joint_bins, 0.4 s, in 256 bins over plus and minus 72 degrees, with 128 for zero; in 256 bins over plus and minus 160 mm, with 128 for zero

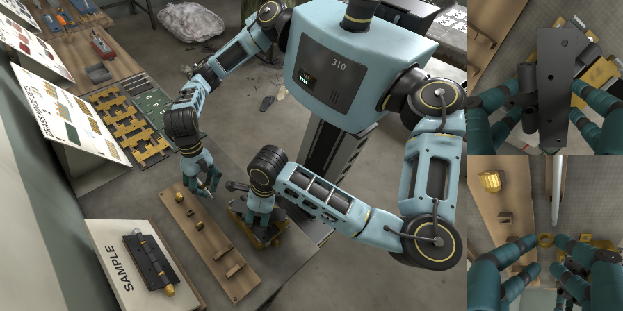R joints 48 24 -50 96 64 -94 -127, 476 -40 917, -1 32 -95, -100 -2 0, 16, tips 19 -15 131, 19 17 131, -19 13 130, -19 -13 130. L joints 62 39 -74 115 -111 96 -69, 403 107 905, 1 0 -100, -77 -64 -1, 51, tips 18 34 131, 19 -33 131, -19 -33 131, -19 34 131. Torso joints 715. Base. Camera 652 316 1565, -38 -49 -79, -79 61 1

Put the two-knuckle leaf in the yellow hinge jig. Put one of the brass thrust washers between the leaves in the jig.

128 128 128 128 128 128 128 29 128 127 129 128 129 129 128 129 129 128 127 129 130 129 121 136 128 125 86 82 128 128 128 128 128 128 128 128 128 128 128 128 128 128 128 128
